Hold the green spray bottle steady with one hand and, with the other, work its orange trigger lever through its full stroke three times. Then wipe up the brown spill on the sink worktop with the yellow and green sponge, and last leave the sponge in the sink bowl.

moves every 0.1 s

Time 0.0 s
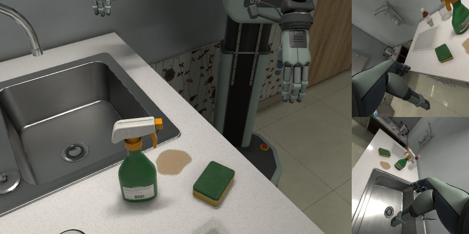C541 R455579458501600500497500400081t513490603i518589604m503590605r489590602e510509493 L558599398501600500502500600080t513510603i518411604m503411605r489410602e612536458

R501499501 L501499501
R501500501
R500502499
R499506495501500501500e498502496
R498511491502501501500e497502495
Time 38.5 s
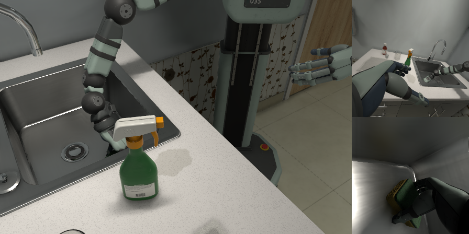C541 R454691421488597481585500448079t512493604i518585605m504585605r490584602e458590479 L567585399436544563569496572080t513507604i518414605m504414605r490413602e650565450

R501479501t500502500m500499500
R501464500m500499500e493467504
R501453501e491458509
R501448501e495454512
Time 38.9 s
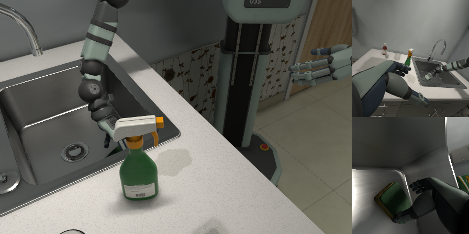C541 R454680421488597481585500448076t512495604i518584605m503584605r490584602e455576481 L567585399436544563569496572080t513507604i518414605m504414605r490413602e650565450

R501446501e497456513
R501444500
R501445500
R500448500
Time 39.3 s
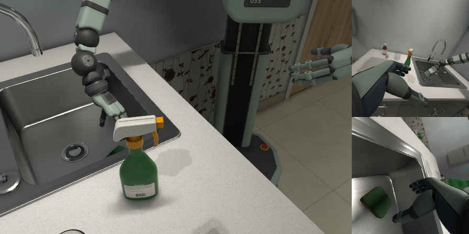C541 R454654421489597481585500448076t512495604i518584605m503584605r490584602e454557488 L567585400436544563569496572080t513507604i518414605m504414605r490413602e650565450

R501455501
R501468501
R501480501
hold
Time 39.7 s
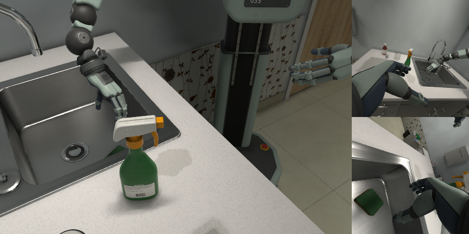C541 R454640422489597481585500448076t512495604i518584605m503584605r490584602e456547492 L567585400436544563569496572080t513507604i518414605m504414605r490413602e650565450

R501497500
hold
hold
hold
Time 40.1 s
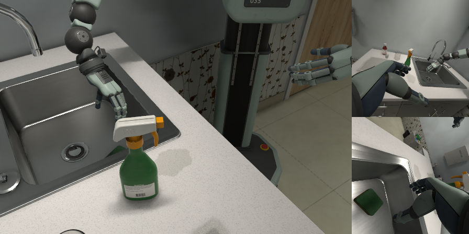C541 R454640421489598481585500448076t512495604i518584605m503584605r490584602e456547492 L567585399436544563569496572080t513507604i518414605m504414605r490413602e650565450

hold
R502498501
hold
hold
